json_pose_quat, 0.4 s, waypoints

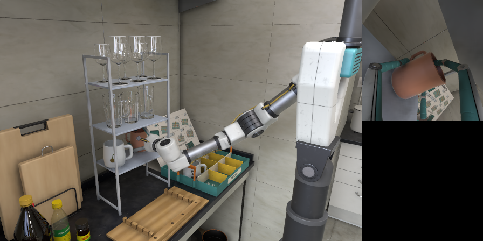R 804 9 262, 96 -26 -13, -16 -86 49, 77, tips 0 -48 199, 31 18 198, -43 28 200. Base. Camera -143 823 746, 60 -74 -31, -77 -63 1
{"arm": {"position": [0.804, 0.009, 0.262], "rotation": [0.251, 0.746, 0.098, 0.609], "gripper": 0.077, "thumb": [0.000, -0.048, 0.199], "index": [0.031, 0.018, 0.198], "middle": [-0.043, 0.028, 0.200]}, "base": [0.000, 0.000, 0.000]}

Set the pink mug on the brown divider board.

{"arm": {"position": [0.773, 0.016, 0.263], "gripper": 0.074, "thumb": [0.000, -0.045, 0.199], "index": [0.039, 0.022, 0.199], "middle": [-0.038, 0.020, 0.200]}}
